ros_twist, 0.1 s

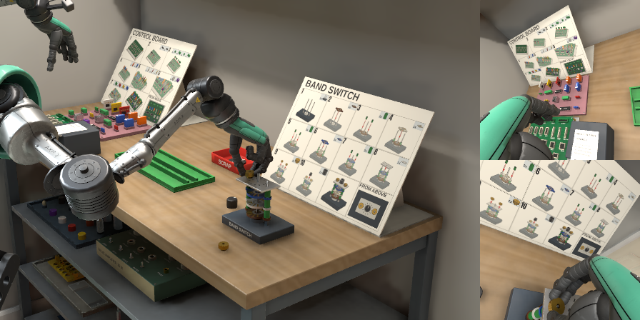R 284 -672 973, -1 1 -100, 57 -82 -1, 13, tips 15 34 124, 24 60 125, 6 63 125, -9 40 59, -21 40 54. L 506 -67 1127, 0 0 -100, -100 0 0, 96, tips 15 12 123, 21 -106 124, 4 -106 125, -13 -107 122, -28 -104 102. Base. Camera -1092 -1107 1525, 89 30 -34, 32 -95 1

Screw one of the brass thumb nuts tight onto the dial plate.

right_twist: {linear: {x: -0.005, y: -0.002, z: -0.001}, angular: {x: -0.01, y: -0.01, z: -0.13}}
right_gripper: {position: 0.000}
right_thumb: {thumb_x: 0.000, thumb_y: 0.000, thumb_z: 0.000}
right_index: {index_x: 0.000, index_y: 0.000, index_z: 0.000}
right_middle: {middle_x: 0.000, middle_y: 0.000, middle_z: 0.000}
right_ring: {ring_x: 0.001, ring_y: 0.010, ring_z: -0.005}
right_little: {little_x: -0.001, little_y: 0.001, little_z: -0.009}
left_twist: {linear: {x: 0.000, y: 0.000, z: 0.000}, angular: {x: 0.00, y: 0.00, z: 0.00}}
left_gripper: {position: 0.096}
left_thumb: {thumb_x: 0.000, thumb_y: 0.000, thumb_z: 0.000}
left_index: {index_x: 0.000, index_y: 0.000, index_z: 0.000}
left_middle: {middle_x: 0.000, middle_y: 0.000, middle_z: 0.000}
left_ring: {ring_x: 0.000, ring_y: 0.000, ring_z: 0.000}
left_little: {little_x: 0.000, little_y: 0.000, little_z: 0.000}
cmd_vel: {linear: {x: 0.000, y: 0.000}, angular: {z: 0.00}}
